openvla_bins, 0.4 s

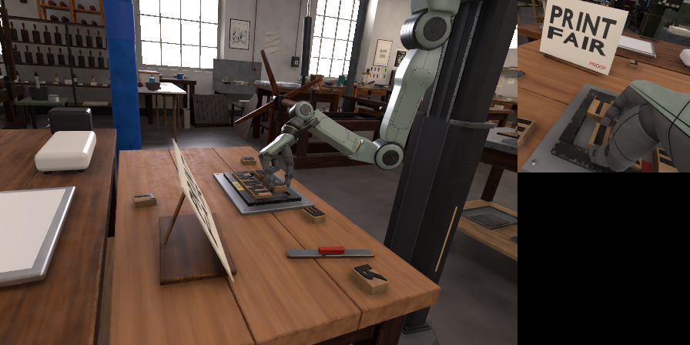R 64 32 979, 11 99 -4, -93 8 -36, 23, tips 19 27 149, 20 84 150, 8 54 76, -13 52 68. Base. Camera 403, 8 -94 -34

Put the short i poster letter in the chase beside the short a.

124 128 138 128 128 128 17 128 128 128 128 128 128 128 128 128 128 128 128 128 128 128
